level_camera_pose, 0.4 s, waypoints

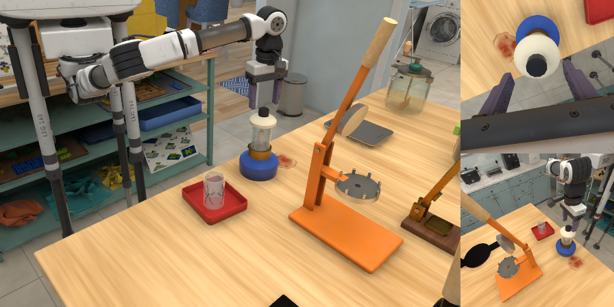R 115 428 977, 1 100 1, -87 1 -50, 70. Camera 1565, 2 53 85, 100 -4 0
R529607494501600501413501450070

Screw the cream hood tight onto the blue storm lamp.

R521595496519598496415514450070
